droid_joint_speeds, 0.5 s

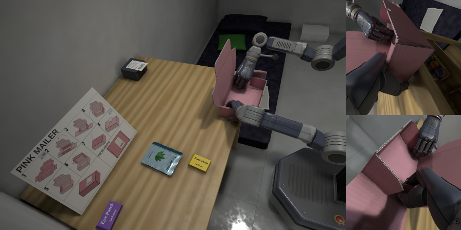R joints 19 36 -21 65 51 -85 -91, 560 -144 800, 24 2 -97, 4 100 3, 0, tips 20 43 122, 21 55 127, 5 52 124, -12 48 120, -27 47 109. L joints -3 24 2 76 39 -72 -104, 570 86 797, 54 -2 -84, 1 100 -1, 16, tips 13 -35 123, 19 -66 123, 4 -66 125, -13 -68 121, -28 -68 109. Torso joints 566. Base. Camera 474 750 1613, 34 -56 -76, -91 -38 -14

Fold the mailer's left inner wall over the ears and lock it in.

[0.00, 0.00, 0.00, 0.00, 0.00, 0.00, 0.00, 1.00, 0.000, 0.000, 0.000, 0.000, 0.000, 0.000, 0.000, 0.000, 0.000, 0.000, 0.000, 0.000, 0.000, 0.000, 0.000, 0.00, -0.01, 0.00, -0.05, 0.01, 0.05, -0.04, 0.82, 0.000, 0.000, 0.000, 0.002, -0.003, 0.003, 0.000, -0.003, 0.000, 0.000, 0.000, 0.000, 0.000, 0.000, 0.000, -0.001, 0.000, 0.000, 0.000]
